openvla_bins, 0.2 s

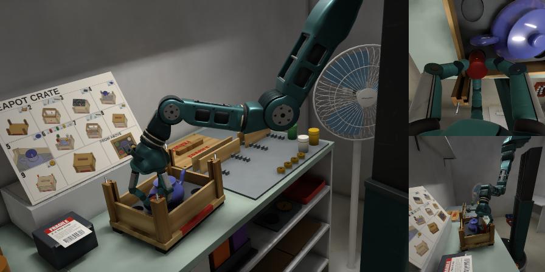R -124 164 963, 10 92 37, 95 -20 24, 32, tips 0 -24 151, 21 12 151, -21 12 151. Base. Camera 619, -11 -92 -37

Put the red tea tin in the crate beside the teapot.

128 131 129 128 128 128 29 128 128 128 128 128 128 128 128 128 128 128 128
